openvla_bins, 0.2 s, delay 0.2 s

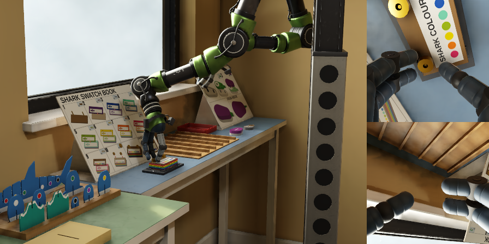R 62 -147 2340, -53 84 10, 21 24 -95, 27, tips 0 -22 129, 12 21 130, -12 22 130. L -98 116 1951, -2 98 17, 60 15 -79, 23, tips 0 21 145, 12 -19 147, -12 -19 147. Base. Camera 1270, 0 -98 -18

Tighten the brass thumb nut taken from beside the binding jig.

128 128 128 128 128 128 55 128 128 128 128 128 128 128 128 128 128 128 129 128 46 113 47 128 128 128 128 128 128 128 128 128 128 128 128
